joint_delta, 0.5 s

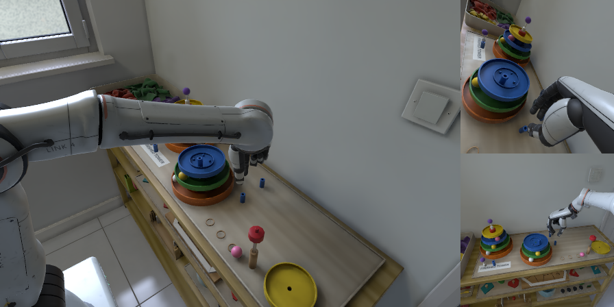R joints 9 6 101 19 66 -90, 614 37 126, 1 1 -100, 69 72 1, 19, tips 21 46 176, 33 87 178, 8 87 177, -14 58 92, -31 56 82. Torso joints 348. Base. Camera 215 -412 663, 50 62 -61, 79 -61 2

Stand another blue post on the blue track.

R508531540552435457500t500500500i500500500m500500500r500499502l501500502 B500500500
